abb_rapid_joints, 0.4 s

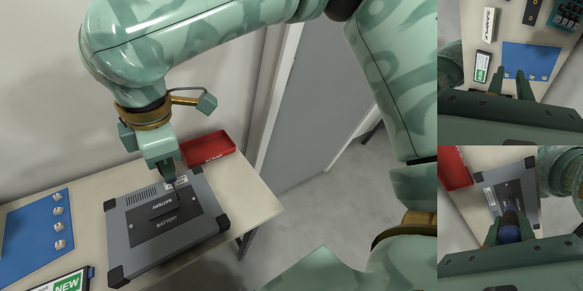R joints 130 20 -103 114 140 -91 27, 393 -38 229, 3 1 -100, -100 2 -3, 29. L joints 108 72 -93 114 131 -112 -12, 444 360 169, 1 -1 -100, 100 0 1, 24. Torso joints 269. Base. Camera 166 -36 504, 61 -31 -73, -45 -89 0
T_ROB_R: MoveAbsJ [129.7,20.1,-103.3,114.4,140.0,-91.3,26.6], vmax, fine, tool0;
T_ROB_R: g_MoveTo 29.2;
T_ROB_L: MoveAbsJ [108.2,72.3,-93.4,113.7,130.7,-112.4,-11.7], vmax, fine, tool0;
T_ROB_L: g_MoveTo 24.4;
Set_torso [269.2];
Set_base [0.0,0.0,0.0];

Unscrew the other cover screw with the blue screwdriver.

T_ROB_R: MoveAbsJ [141.5,24.2,-116.7,118.9,142.6,-80.5,68.1], vmax, fine, tool0;
T_ROB_R: g_MoveTo 0.5;
